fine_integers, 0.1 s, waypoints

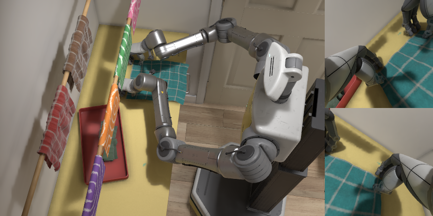R 708 -327 777, 2 4 -100, 100 2 2, 29, tips 15 27 134, 25 72 136, 6 73 135, -11 73 132. L 686 -144 777, 1 -3 -100, -99 14 -2, 29, tips 15 -28 134, 25 -73 135, 6 -72 135, -11 -74 131. Base. Camera 263 755 2441, 13 -46 -88, -96 -27 0
70794,-32655,77660,-21880,-22312,-615,2939,1473,2721,13407,2465,7230,13551,635,7330,13518,-1146,7256,13175,68558,-14448,77652,20521,-23631,523,2884,1478,-2752,13406,2509,-7313,13522,611,-7198,13517,-1127,-7353,13114,0,0,0

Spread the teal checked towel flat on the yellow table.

70321,-32667,77417,-21878,-22235,-495,1654,1599,3285,13407,2465,6463,13554,634,6558,13518,-1145,6307,13176,68157,-14415,77335,20536,-23638,554,1751,1600,-3291,13408,2508,-6693,13523,610,-6549,13496,-1126,-6581,13114,32,-30,-6
